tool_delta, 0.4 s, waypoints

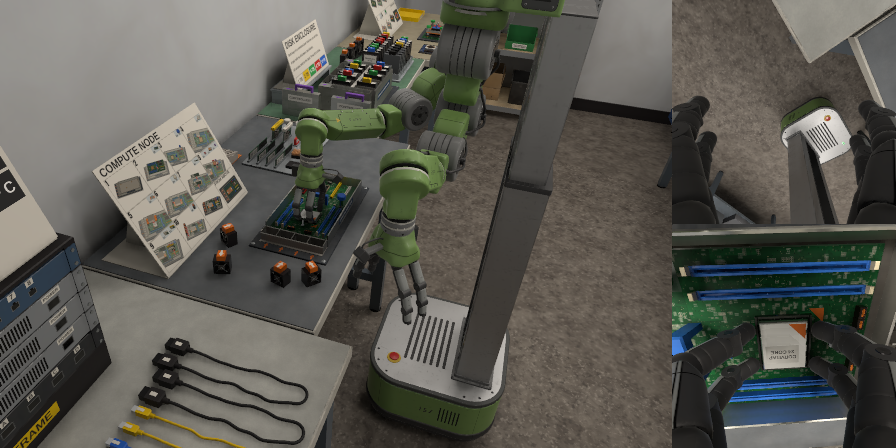R -39 829 1223, -1 100 -6, -33 -6 -94, 49, tips 18 -32 147, 18 32 147, -18 32 146, -18 -32 146. L 129 684 752, 0 100 0, -58 0 81, 126, tips 18 74 147, 18 -74 147, -18 -74 147, -18 74 147. Base. Camera 863, 2 58 82, 100 -4 0

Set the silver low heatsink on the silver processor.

R500501494501500500502t500500500i500501500m500502500r500498500 L499500500 B500500500
